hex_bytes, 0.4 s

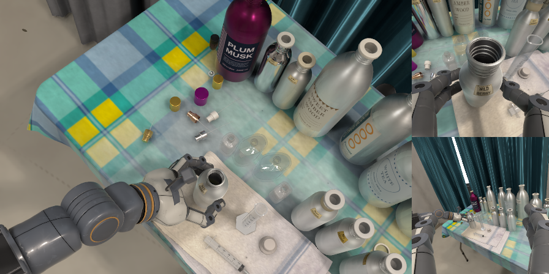R 180 436 -303, 11 7 99, 97 21 -12, 126, tips 0 -75 146, 12 74 147, -12 74 147. L 77 720 191, 72 62 33, 41 1 -91, 48, tips 0 33 145, 12 -32 147, -12 -34 147. Camera 830, 9 93 37, 100 -10 0

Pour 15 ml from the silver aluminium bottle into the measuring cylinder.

8008008008008008000008008008008008008008008008008C5805764800800800BB5800800800800800800800800800
